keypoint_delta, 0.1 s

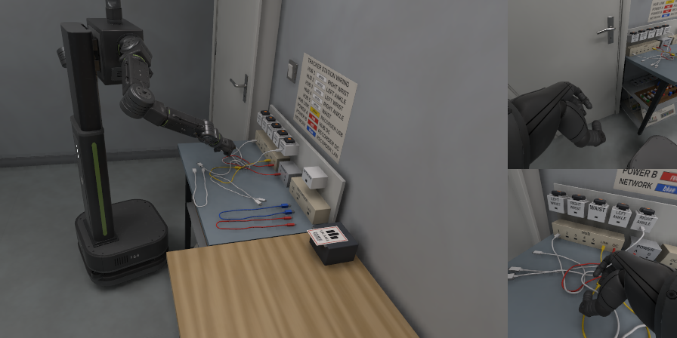R -58 762 1470, -13 85 51, 97 0 24, 17, tips 14 19 90, 14 60 91, 5 37 63, -8 33 55, -18 33 50. L -551 662 2070, 16 85 -50, -95 0 -31, 15, tips 14 -20 90, 14 -58 91, 6 -37 62, -8 -34 56, -18 -33 50. Base. Camera 843, 5 49 87, 100 -10 0

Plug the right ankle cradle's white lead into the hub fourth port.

R469511497473503469464503490t500500500i500500500m500500500r500500500l500500500 L500500500t500500500i500499501m500500499r500500500l500500500 B500500500
